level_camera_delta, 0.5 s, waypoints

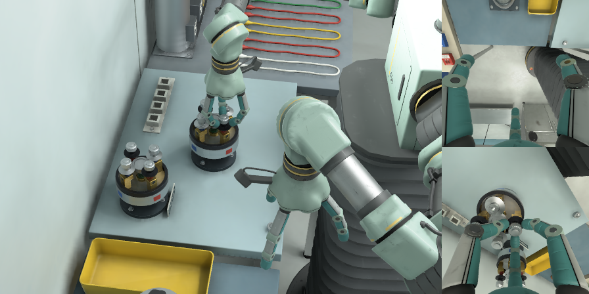R 25 1112 1231, 0 100 0, 13 0 -99, 27, tips 0 -21 146, 18 11 147, -19 10 147. L 137 937 760, 0 100 0, -40 0 92, 142, tips 0 82 147, 71 -41 147, -71 -41 147. Base. Camera 1266, 1 70 71, 100 -2 0

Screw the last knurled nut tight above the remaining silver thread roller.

R500499500499352499502t500499500i501500500m500501500 L500500500500501501500 B500499500
